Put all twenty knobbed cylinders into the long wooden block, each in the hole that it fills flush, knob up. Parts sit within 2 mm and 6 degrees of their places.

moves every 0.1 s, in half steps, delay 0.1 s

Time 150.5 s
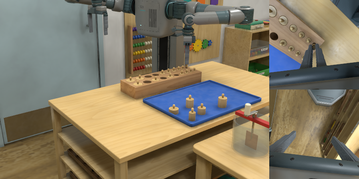C522 R441614789500600500576500435128e391558856 L579652737500600500515500599010e663581749

hold
hold
hold
L501506502
L501516502
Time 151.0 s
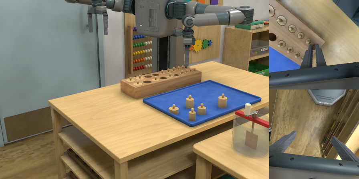C522 R441614789500600500576500435128e391558856 L579654737500600500515500599010e663581749

L499516503
L499512503
hold
L501502502500500500510
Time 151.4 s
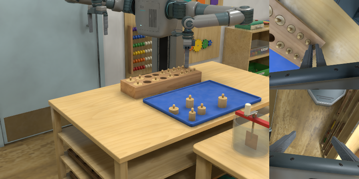C522 R441614789500600500576500435128e391558856 L579657737500600500515500599010e663581748

L501498502500500500508
hold
hold
L499494503
